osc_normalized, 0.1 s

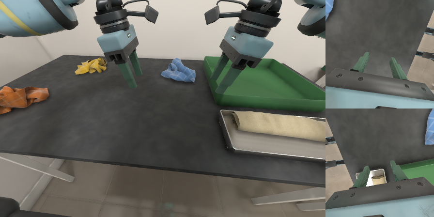R 539 -122 143, 0 17 -99, 100 0 0, 59. L 542 121 143, 0 -18 -98, -100 0 0, 59. Base. Head 6 46. Camera 253 9 314, 69 7 -72, 10 -100 0

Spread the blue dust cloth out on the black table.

[0.000, 0.000, 0.000, 0.000, 0.000, 0.000, -0.08, 0.000, 0.000, 0.000, 0.000, 0.000, 0.000, -0.08, 0.008, 0.067, 0.000, 0.000, 0.000]
